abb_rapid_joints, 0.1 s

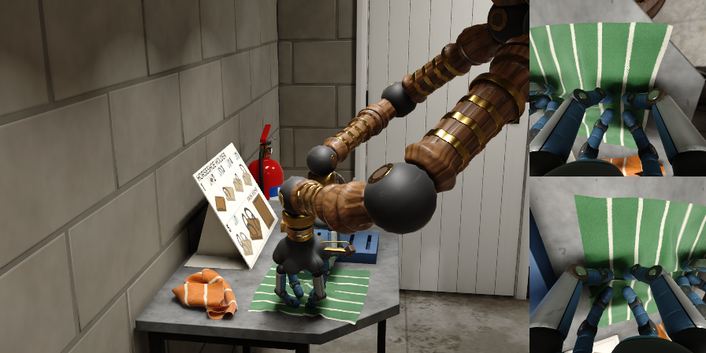R joints 50 60 -114 105 60 -64 21, 556 -86 23, 1 26 -97, 74 65 18, 32, tips 0 -25 178, 26 0 179, 0 26 179, -26 1 179. L joints 50 59 -112 103 62 -66 13, 565 89 23, -1 -26 -97, -67 71 -18, 28, tips 0 24 179, 25 0 179, 0 -23 179, -26 -1 179. Torso joints 490. Base. Camera 364 1432 682, 20 -94 -26, -98 -20 -3
T_ROB_R: MoveAbsJ [50.0,60.2,-114.2,104.9,60.2,-63.6,21.1], vmax, fine, tool0;
T_ROB_R: g_MoveTo 31.6;
T_ROB_R: Set_thumb [0.0,-25.0,178.2];
T_ROB_R: Set_index [25.5,-0.2,179.3];
T_ROB_R: Set_middle [-0.2,26.2,179.3];
T_ROB_R: Set_ring [-25.8,0.6,178.6];
T_ROB_L: MoveAbsJ [49.9,58.7,-111.8,102.9,61.7,-65.8,12.9], vmax, fine, tool0;
T_ROB_L: g_MoveTo 27.6;
T_ROB_L: Set_thumb [0.0,23.8,178.6];
T_ROB_L: Set_index [25.4,0.0,179.4];
T_ROB_L: Set_middle [0.2,-23.4,179.5];
T_ROB_L: Set_ring [-26.2,-0.6,178.8];
Set_torso [489.7];
Set_base [0.0,0.0,0.0];

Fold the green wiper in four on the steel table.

T_ROB_R: MoveAbsJ [50.3,60.1,-114.3,104.8,60.1,-63.3,20.8], vmax, fine, tool0;
T_ROB_R: g_MoveTo 23.6;
T_ROB_R: Set_thumb [0.0,-22.6,179.2];
T_ROB_R: Set_index [19.5,-0.2,179.3];
T_ROB_R: Set_middle [-0.2,20.2,179.3];
T_ROB_R: Set_ring [-20.8,-0.3,179.6];
T_ROB_L: MoveAbsJ [50.1,58.7,-112.0,102.8,61.7,-65.6,12.5], vmax, fine, tool0;
T_ROB_L: g_MoveTo 18.9;
T_ROB_L: Set_thumb [0.0,19.8,178.6];
T_ROB_L: Set_index [19.4,0.0,178.4];
T_ROB_L: Set_middle [0.2,-17.4,178.5];
T_ROB_L: Set_ring [-21.2,0.4,178.8];
Set_base [-0.1,0.1,0.0];
